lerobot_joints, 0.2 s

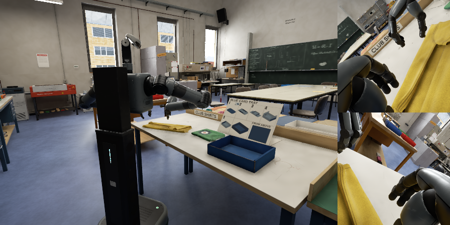R joints 41 60 -71 123 13 -41 61, 522 -33 899, 20 16 -97, 78 57 25, 47, tips 17 15 123, 26 78 125, 6 78 124, -15 78 121. L joints -3 64 -30 136 33 -39 20, 462 153 895, 20 -15 -97, -74 63 -25, 47, tips 17 -15 123, 26 -78 125, 6 -78 125, -15 -79 121. Torso joints 668. Base. Camera -909 -772 1292, 87 44 -22, 45 -89 -2
{"right_j1.pos": 40.7, "right_j2.pos": 59.7, "right_j3.pos": -71.0, "right_j4.pos": 122.7, "right_j5.pos": 12.8, "right_j6.pos": -41.2, "right_j7.pos": 61.0, "right_grip.pos": 49, "right_thumb_x.pos": 16.7, "right_thumb_y.pos": 14.7, "right_thumb_z.pos": 123.1, "right_index_x.pos": 26.4, "right_index_y.pos": 78.5, "right_index_z.pos": 124.9, "right_middle_x.pos": 5.6, "right_middle_y.pos": 78.5, "right_middle_z.pos": 124.4, "right_ring_x.pos": -15.4, "right_ring_y.pos": 78.5, "right_ring_z.pos": 121.1, "left_j1.pos": -3.1, "left_j2.pos": 64.4, "left_j3.pos": -30.1, "left_j4.pos": 136.0, "left_j5.pos": 32.6, "left_j6.pos": -38.5, "left_j7.pos": 19.8, "left_grip.pos": 49, "left_thumb_x.pos": 16.6, "left_thumb_y.pos": -14.9, "left_thumb_z.pos": 123.3, "left_index_x.pos": 26.4, "left_index_y.pos": -78.4, "left_index_z.pos": 124.8, "left_middle_x.pos": 5.6, "left_middle_y.pos": -78.5, "left_middle_z.pos": 124.7, "left_ring_x.pos": -15.4, "left_ring_y.pos": -78.8, "left_ring_z.pos": 120.8, "t1.pos": 668.3, "forward.pos": 0.0, "left.pos": 0.0, "turn_left.pos": 0.0}

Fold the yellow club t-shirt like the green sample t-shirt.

{"right_j1.pos": 48.5, "right_j2.pos": 56.1, "right_j3.pos": -74.8, "right_j4.pos": 118.7, "right_j5.pos": 22.9, "right_j6.pos": -38.3, "right_j7.pos": 53.3, "right_grip.pos": 49, "right_thumb_x.pos": 16.6, "right_thumb_y.pos": 14.8, "right_thumb_z.pos": 123.1, "right_index_x.pos": 26.4, "right_index_y.pos": 78.7, "right_index_z.pos": 124.3, "right_middle_x.pos": 5.6, "right_middle_y.pos": 78.6, "right_middle_z.pos": 124.1, "right_ring_x.pos": -15.1, "right_ring_y.pos": 78.7, "right_ring_z.pos": 121.7, "left_j1.pos": 0.9, "left_j2.pos": 72.7, "left_j3.pos": -32.1, "left_j4.pos": 137.0, "left_j5.pos": 45.5, "left_j6.pos": -34.6, "left_j7.pos": 11.7, "left_grip.pos": 50, "left_thumb_x.pos": 16.6, "left_thumb_y.pos": -14.9, "left_thumb_z.pos": 123.3, "left_index_x.pos": 26.5, "left_index_y.pos": -79.2, "left_index_z.pos": 124.4, "left_middle_x.pos": 5.6, "left_middle_y.pos": -79.4, "left_middle_z.pos": 124.8, "left_ring_x.pos": -15.8, "left_ring_y.pos": -78.8, "left_ring_z.pos": 120.8, "t1.pos": 668.3, "forward.pos": 0.0, "left.pos": 0.0, "turn_left.pos": 0.0}
